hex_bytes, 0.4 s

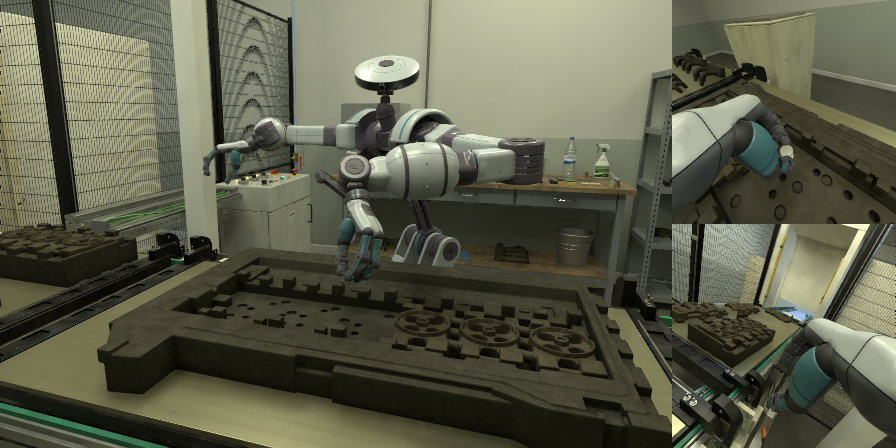R -458 240 1840, -38 91 -19, -92 -37 10, 65, tips 22 15 153, 29 101 154, 5 101 155. L 28 348 1019, -33 91 -26, -61 0 79, 19, tips 22 -38 153, 29 -78 155, 6 -77 154. Camera 1411, 0 23 97, 100 0 0

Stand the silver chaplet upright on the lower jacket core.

7FF80080080080080073D8008008008008008008008008006393A07118B58036B4F6C800800800800800800800800800
